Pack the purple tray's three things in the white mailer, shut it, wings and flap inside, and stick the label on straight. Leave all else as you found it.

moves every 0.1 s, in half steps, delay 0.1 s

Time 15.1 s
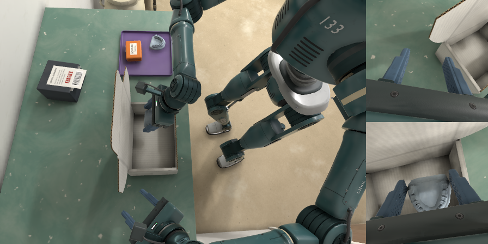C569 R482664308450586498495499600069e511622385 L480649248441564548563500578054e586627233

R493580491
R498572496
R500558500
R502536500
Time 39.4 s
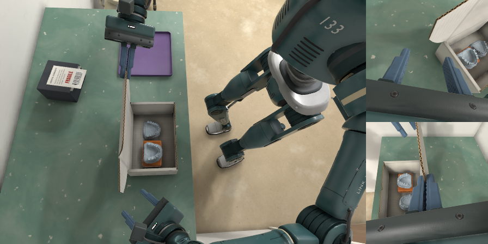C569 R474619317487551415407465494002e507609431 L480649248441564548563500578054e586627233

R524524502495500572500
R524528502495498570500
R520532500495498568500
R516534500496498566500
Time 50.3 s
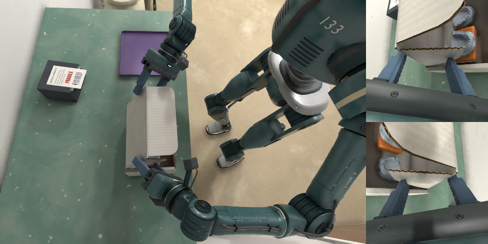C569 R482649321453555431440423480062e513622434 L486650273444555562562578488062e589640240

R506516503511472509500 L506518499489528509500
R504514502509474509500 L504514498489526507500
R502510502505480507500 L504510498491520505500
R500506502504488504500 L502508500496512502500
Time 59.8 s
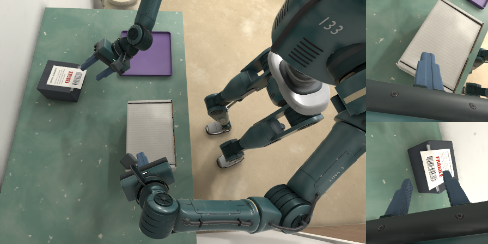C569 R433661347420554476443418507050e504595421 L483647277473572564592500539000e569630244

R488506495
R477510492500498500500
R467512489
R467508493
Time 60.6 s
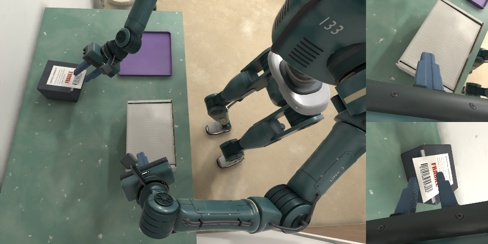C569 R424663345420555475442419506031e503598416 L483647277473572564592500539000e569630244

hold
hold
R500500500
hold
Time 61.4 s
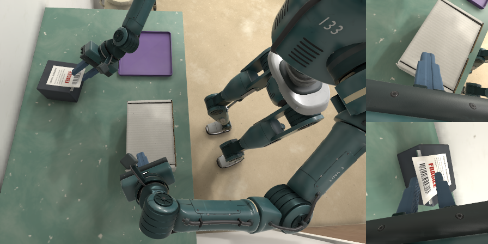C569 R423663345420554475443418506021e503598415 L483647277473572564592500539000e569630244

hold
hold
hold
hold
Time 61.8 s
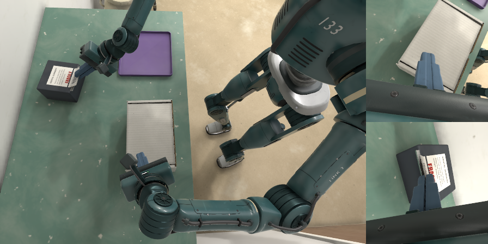C569 R422663345420554475443418506000e503598415 L483647277473572564592500539000e569630244

R502496500
R500490500
R500478498
R500466498
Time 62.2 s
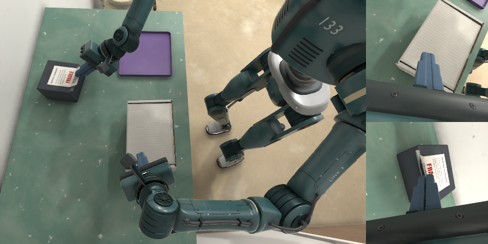C569 R423662345420554475443418506000e503597416 L483647277473572564592500539000e569630244

R506448497e501462508
R510430499e504448517
R523428492e505448513
R534436483500498500500e505458511
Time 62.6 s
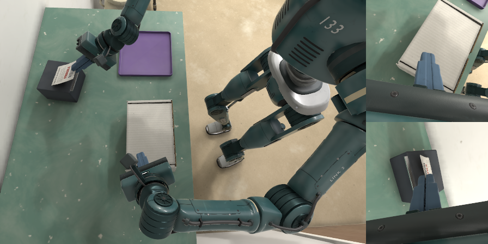C569 R424651345420554474443418506000e503590418 L483647277473572564592500539000e569629244

R547450470498496500500e505464507
R562466460498494500500
R577484447500494500500
R588496438500494500500
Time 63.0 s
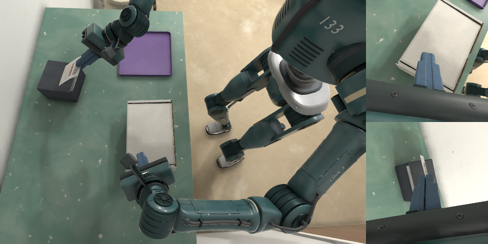C569 R435640339421554472443418505000e504582419 L483647277473572564592500539000e569629244

R593502435500494500500e497494464
R595504435500492500500e498494456
R595504435500492500500e499498450
R595506435500492500500e499504446
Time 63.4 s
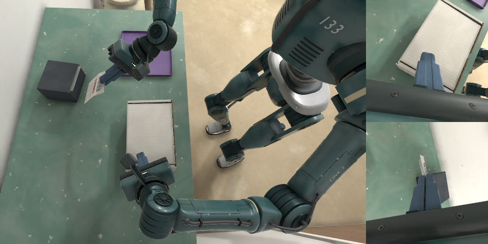C569 R455639325422554468443418502000e504580412 L483647277473572564592500539000e569630244

R595506435500492500500e502504438 L500500500
R595506435500492500500e507500430
R595504435500492500500e509506431
R592504439500492500500e513508429
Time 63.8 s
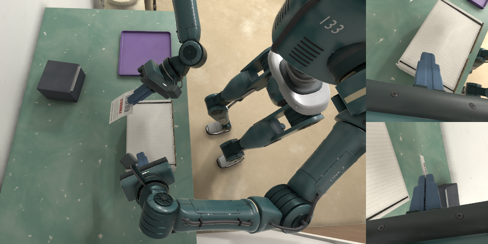C569 R476641311424553463443418499000e504581398 L483647277473572564592500539000e570629244

R573504451e514504439
R552502465500496498500e510506461
R526502482
hold
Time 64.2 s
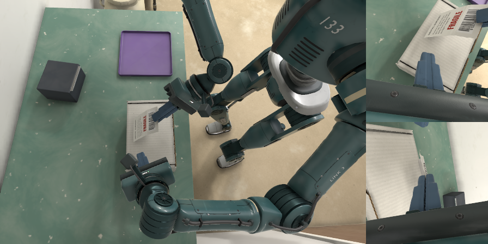C569 R492642299426554460443418496000e507582386 L483647277473572564592500539000e570630244

hold
hold
hold
R502506500
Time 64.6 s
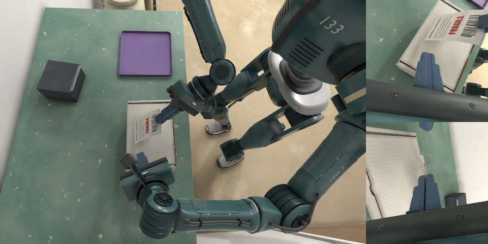C569 R493642299426554460442418496000e507583385 L483647277473572564592500539000e570629244

R504514500
R510526501
R512538503
R514544503 L499506508
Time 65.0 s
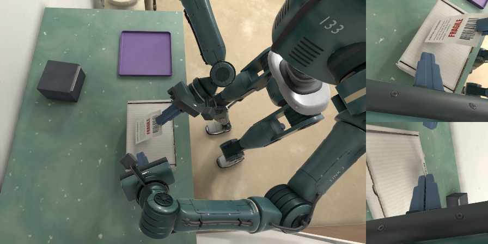C569 R494645299426554460442418496000e507585384 L483647277473572564592500539000e570629244

R514546501 L496512518
R510542501 L491522533
R506538501 L488532545
R504534500502500500500 L487538555
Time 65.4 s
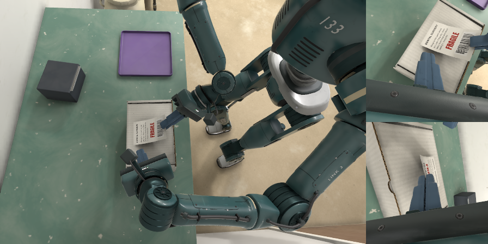C569 R496654299426554460442418496000e507591382 L482650281473572564592500539000e569631245

R504528500 L486540559
R502518500 L487540555
R500512502 L489538549500502500500
R500506502 L493532533
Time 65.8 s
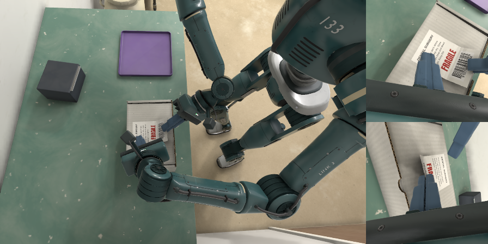C569 R497660299426554460443418496000e507595380 L479658293473572564592500539000e567636251

L496526520
L499516510
R500500500 L500510504
L500508502
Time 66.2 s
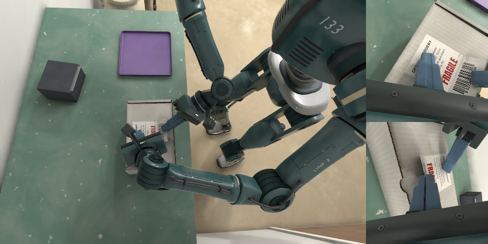C569 R497661299426554460443418496000e507596381 L478664299474572564593500538000e566638254

hold
R500500500498500500500
hold
hold
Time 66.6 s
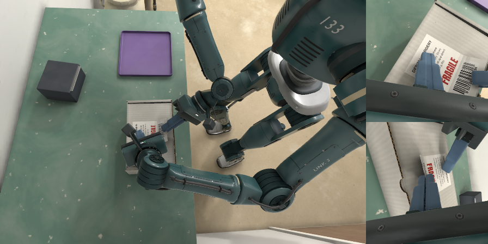C569 R497661299426554460443418496000e507596380 L478664299474572564593500538000e566638254

R500500500500500500514 L500506502
hold
hold
R500498500498500500500
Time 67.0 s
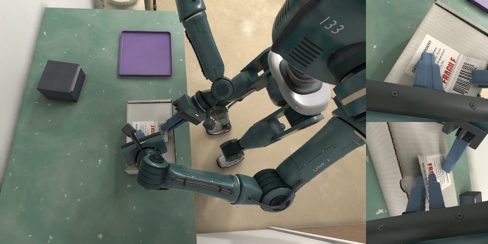C569 R497661299426554461443418495011e507596380 L478664299474572564593500538000e566638254

hold
R502498500
R500498500e500490496
R502496500e503490494
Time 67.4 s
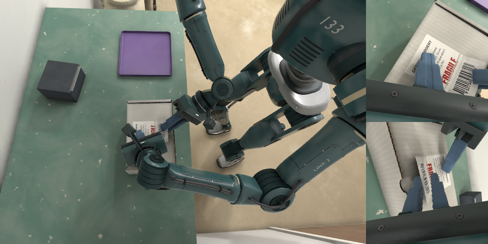C569 R497661299426554460443418496014e507596380 L478664299474572564593500538000e566638254

R508496501
R522496502
R534496503500500500540
R537492512500500498540
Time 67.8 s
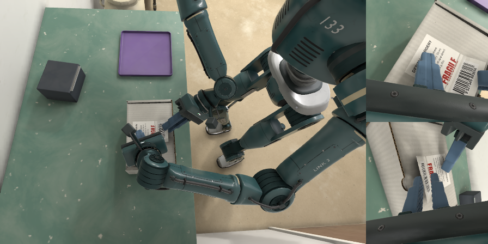C569 R500660300426554460443418496014e508594379 L478664299474572564593500538000e566638254

R534488525500500496540
R521480552499500492540
R513472576497502488540
R505466591495502485540 L500502502
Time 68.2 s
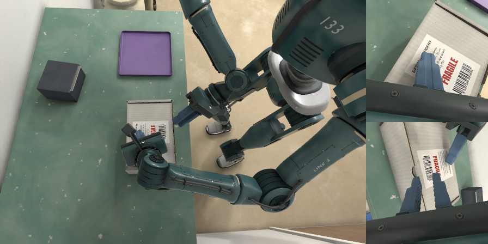C569 R507657306428556460440420496024e507593383 L478664299474572565593500538000e566638254

R503464599496502483540e481464609 L502496502
R502464603496502483538e491460618 L511490507500496500500
R505464599498502484500e500460621 L523488510500492500500
R504470579497502488500e508470601 L535494511500488500500
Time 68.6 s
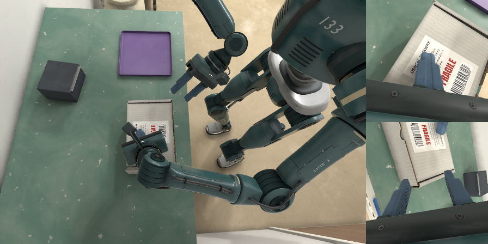C569 R508649327434563458431427500060e503585406 L479663300473572564592500539000e567639254

R501480554499500492500 L539502514500486500500e542514478
R499490530501500494500 L531512511500490500500
L518516506500496500500
L508514501
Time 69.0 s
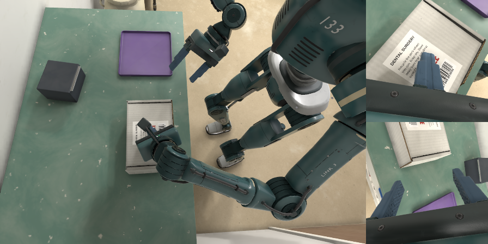C569 R509645340439567458426433501080e505580423 L487663302467572561588500547000e575642250

hold
L504498500500498498500
L508490501
L522488502500494500500
